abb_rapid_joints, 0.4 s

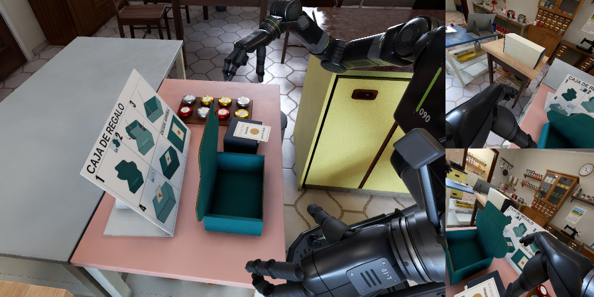R joints 20 54 9 118 81 -72 3, 445 -295 261, 21 35 -91, 86 39 34, 96, tips 15 -12 123, 23 106 124, 6 106 125, -10 40 66, -22 39 60. L joints 49 63 -17 131 65 -90 106, 439 247 337, 33 -65 -68, -76 -61 21, 96, tips 15 12 123, 21 -106 124, 4 -106 125, -13 -107 122, -28 -104 102. Torso joints 307. Base. Camera 523 415 687, -1 -70 -71, -100 3 -2
T_ROB_R: MoveAbsJ [19.7,54.4,9.0,117.7,80.7,-72.3,3.2], vmax, fine, tool0;
T_ROB_R: g_MoveTo 96.0;
T_ROB_R: Set_thumb [15.0,-12.3,123.0];
T_ROB_R: Set_index [23.2,105.6,124.3];
T_ROB_R: Set_middle [5.9,106.3,125.3];
T_ROB_R: Set_ring [-9.7,40.2,66.0];
T_ROB_R: Set_little [-21.8,39.5,59.9];
T_ROB_L: MoveAbsJ [48.9,62.7,-16.6,131.0,65.3,-90.1,106.5], vmax, fine, tool0;
T_ROB_L: g_MoveTo 96.0;
T_ROB_L: Set_thumb [15.0,12.0,123.1];
T_ROB_L: Set_index [21.1,-105.6,124.2];
T_ROB_L: Set_middle [4.0,-106.2,125.3];
T_ROB_L: Set_ring [-12.6,-106.9,121.5];
T_ROB_L: Set_little [-28.1,-104.4,102.2];
Set_torso [307.5];
Set_base [0.0,0.0,0.0];

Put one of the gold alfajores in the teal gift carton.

T_ROB_R: MoveAbsJ [3.1,56.7,20.4,111.1,93.0,-63.2,-27.9], vmax, fine, tool0;
T_ROB_R: Set_thumb [14.9,-12.0,123.1];
T_ROB_R: Set_middle [5.4,106.3,125.3];
T_ROB_R: Set_ring [-9.7,40.3,65.8];
T_ROB_R: Set_little [-21.6,39.1,60.3];
T_ROB_L: MoveAbsJ [49.1,62.6,-16.6,131.0,65.3,-90.2,106.5], vmax, fine, tool0;
Set_base [0.0,0.3,0.0];
